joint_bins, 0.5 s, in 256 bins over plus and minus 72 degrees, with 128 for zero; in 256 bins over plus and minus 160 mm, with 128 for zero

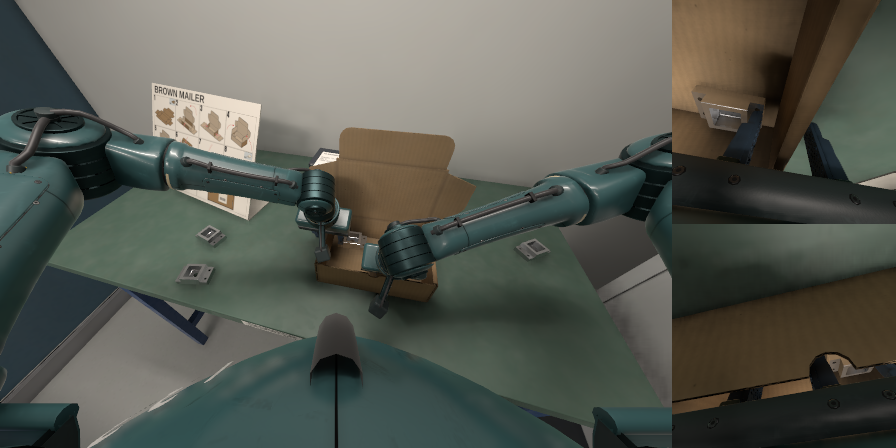R joints 94 32 -114 130 52 -82 117, 392 -113 22, 46 -9 -88, 20 98 0, 39. L joints 96 19 -110 103 67 -65 79, 485 17 29, 38 -7 -92, 21 98 1, 48. Torso joints 341. Base. Head 0 46. Camera 110 0 450, 70 0 -72, 0 -100 0

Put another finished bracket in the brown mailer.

128 128 128 128 127 128 129 126 140 138 140 134 145 118 114 135 128 128 128 128 128 128
